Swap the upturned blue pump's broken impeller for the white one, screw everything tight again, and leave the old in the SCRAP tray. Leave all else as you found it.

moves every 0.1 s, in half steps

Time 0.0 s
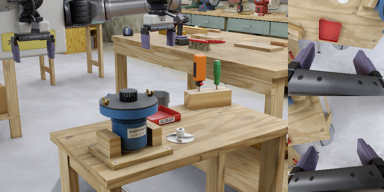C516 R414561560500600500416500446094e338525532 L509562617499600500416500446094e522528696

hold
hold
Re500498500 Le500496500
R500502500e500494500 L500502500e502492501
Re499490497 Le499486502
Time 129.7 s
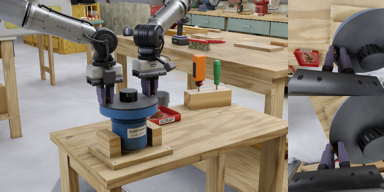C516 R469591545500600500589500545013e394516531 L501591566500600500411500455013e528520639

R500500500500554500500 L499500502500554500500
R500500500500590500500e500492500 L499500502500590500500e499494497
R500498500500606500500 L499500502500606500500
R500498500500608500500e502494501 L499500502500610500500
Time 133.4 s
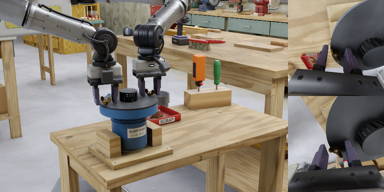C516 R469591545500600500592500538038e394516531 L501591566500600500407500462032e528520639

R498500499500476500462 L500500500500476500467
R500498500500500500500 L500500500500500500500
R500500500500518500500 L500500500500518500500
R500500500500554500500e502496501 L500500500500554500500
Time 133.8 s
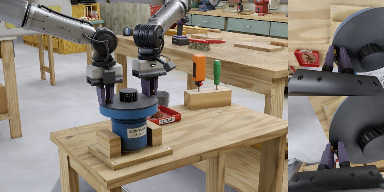C516 R469591545500600500589500545014e393517531 L501591566500600500411500455013e528520639

R500500500500590500500 L500500500500590500500
R500500500500606500500e502490501 L500500500500606500500e498494495
R500500500500608500500 L498500499501608498500
R500500500500608500500 L498500499501608498500
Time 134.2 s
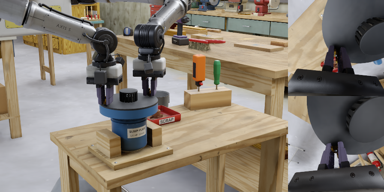C516 R469591545500600500595500470013e394515531 L501591566500600500405500530013e528519639

R500500500500608500500e504492502 L498500499501608498500e498494495
R500500500500608500500 L498500499501608498500
R500500500500608500500 L497500501501610498500
R500500500500608500500e502492501 L497500501501610498500e498492495
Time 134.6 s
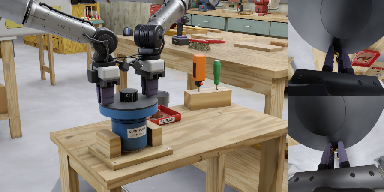C516 R469591545500600500552500414013e394514531 L501591566500600500448500586013e528518639

R500500500500608500500 L497500501501608498500
R500500500500608500500e504490502 L497500501500608500500
R500500500500610500500 L497500501500608500500
R500500500500608500500e507492504 L497500501500608500500e498492495
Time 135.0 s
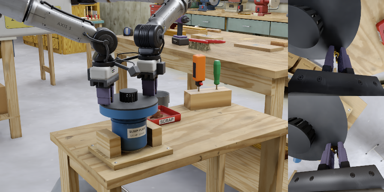C516 R469591545500600500472500404013e395512532 L501591566500600500528500596013e528517638

R500500500500600500529 L497500501500602500529
R500500500500564500500 L497500501501566498500
R500500500500524500500 L499500502500524500500
R499500502500500500500 L499500502500500500500
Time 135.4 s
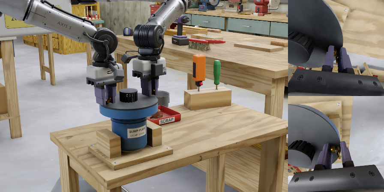C516 R469591545500600500423500437028e395511532 L501591566500600500578500563018e528516638

R499500502500484500500 L499500502500482500500
R500500500500446500500e502500501 L500500500500446500500
R500500500500410500500 L500500500500410500500
R500500500500396500500 L500500500500394500500e500502500
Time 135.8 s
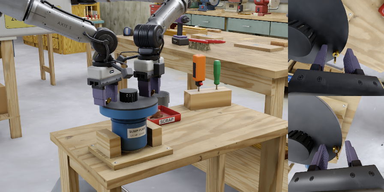C516 R469591545500600500452500412042e395512532 L501591566500600500548500588042e528517638

R500500500500392500500 L500500500499392502500
R500500500500392500500e500504500 L500500500499392502500e500502500
R500500500500392500500 L500500500500392500500
R502500501500392500500 L498500499500392500500
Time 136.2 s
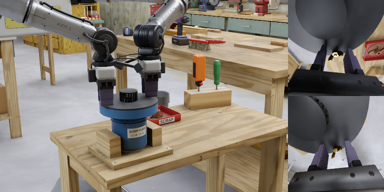C516 R469591545500600500532500405042e395514531 L501591566500600500468500595042e528518639

R500500500500390500500e498506499 L500500500499392502500e500504500
R500500500500392500500 L502500501500392500500
R500500500500392500500e498504499 L500500500500392500500
R500500500500392500500 L498500499499392502500
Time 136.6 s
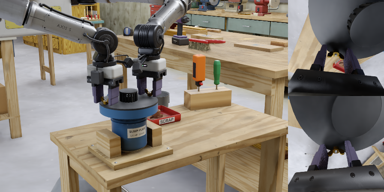C516 R469591545500600500591500459042e394515531 L501591566500600500409500541042e528519639

R500500500500392500493e498504499 L500500500499390502493e501502503
R500502500500392500500 L502502501500390500500
R500500500500398500460e498504499 L500500500500398500460
R500500500500436500460 L500500500500436500460
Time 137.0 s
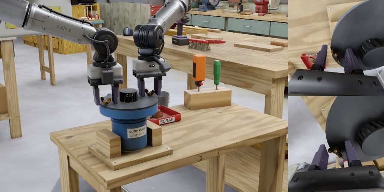C516 R469591545500600500596500529042e394516531 L501591566500600500405500470041e528520639

R500500500500476500460 L500498500500476500464
R500500500500500500500 L500500500500500500500
R500500500500516500500 L500500500500518500500
R503498499500554500500e504494502 L500500500500554500500
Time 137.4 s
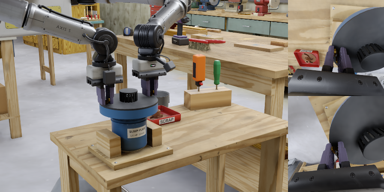C516 R469591545500600500590500543014e394517531 L501591566500600500410500457013e528520639

R503498499498590499500 L500500500500590500500
R503498499498606499500 L498500499500606500500e499494497
R501498498500610500500 L498500499500608500500
R501498498500608500500e502490501 L498500499501608498500e498492495
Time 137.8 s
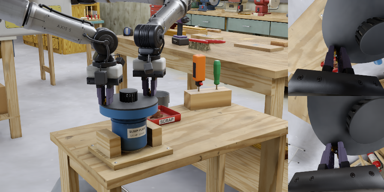C516 R469592545500600500598500480013e394516531 L501591566500600500402500520013e528519639

R500498500500608500500 L498500499501608498500
R500498500500608500500 L498500499501608498500
R500498500500608500500e502488501 L497500501501610498500e498492495
R500498500500610500500 L497500501501610498500
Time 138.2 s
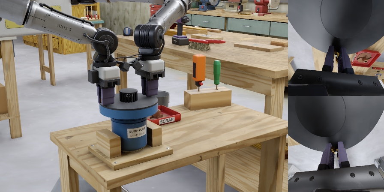C516 R469592545500600500543500409013e395514531 L501591566500600500458500591013e528518639

R499498502500608500500 L497500501500608500500
R499498502500608500500e504490502 L497500501500608500500e498494495
R499498502500608500500 L497500501501608498500
R499498502500608500500 L497500501501610498500
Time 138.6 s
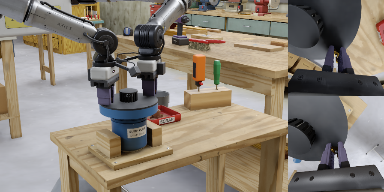C516 R469592545500600500462500407013e395513532 L501591566500600500538500593013e528517638

R498498504500602500500e505488503 L497500501500602500500e500502500
R498498504500562500500 L497500501500562500500
R500498504500520500500 L496500503500522500500
hold
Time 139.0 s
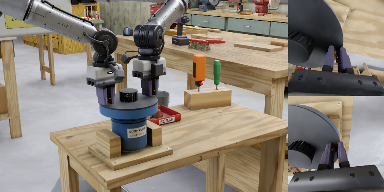C516 R469592544500600500423500436013e396511532 L501591566500600500577500564013e528517638

R500498504500500500500
hold
R500498504500500500529 L496500503500498500529
L498500504502500501500
R500498504500500500500 L498500504502502501500
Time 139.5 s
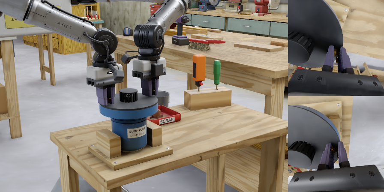C516 R469591545500600500422500437017e396511532 L501591566500600500578500563013e528517638

R499500502499496502500 L498500504500496500500
R497502501499482502500 L498500504500482500500e498494495
R500502500500446500500 L500500500500446500500
R501500498500412500500 L501500498500410500500
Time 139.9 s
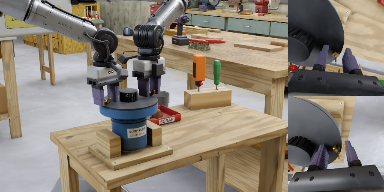C516 R469591545500600500436500423042e396512532 L501591566500600500564500577041e528516638

R500500500500396500500e496506498 L500500500500394500500e501504503
R499500502500392500500 L500500500499392502500
R500500500500390500500e498504499 L500500500499392502500e500502500
R500500500500390500500 L500500500500390500500
